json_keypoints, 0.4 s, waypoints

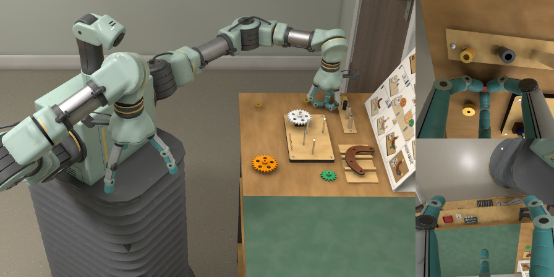R 333 -189 311, 0 0 -100, 0 100 0, 142, tips 0 -82 147, 71 41 147, -71 41 147. L 387 650 4, 0 0 -100, 95 -32 0, 8, tips 0 12 132, 11 -6 132, -10 -6 132. Base. Camera 1038 -872 1163, -47 63 -63, 81 59 -1
{"right": {"points": [333.3, -188.6, 431.2, 333.0, -269.6, 311.3, 333.0, -107.5, 311.2], "thumb": [0.0, -81.8, 146.7], "index": [70.7, 40.8, 146.7], "middle": [-70.7, 40.8, 146.7]}, "left": {"points": [387.0, 650.8, 123.5, 400.5, 646.0, 3.5, 373.6, 654.9, 3.5], "thumb": [0.0, 12.4, 131.6], "index": [10.5, -5.9, 131.9], "middle": [-10.4, -6.0, 131.7]}, "base": [0.0, 0.0, 0.000]}

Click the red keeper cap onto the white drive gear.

{"right": {"points": [333.0, -188.8, 431.3, 332.8, -269.7, 311.3, 332.8, -107.6, 311.4]}, "left": {"points": [380.6, 594.9, 167.8, 389.7, 591.9, 47.8, 370.7, 598.2, 47.8], "thumb": [0.0, 1.0, 123.3], "index": [-5.7, 3.0, 118.1], "middle": [5.4, 3.1, 119.4]}, "base": [-0.1, 0.2, 0.000]}
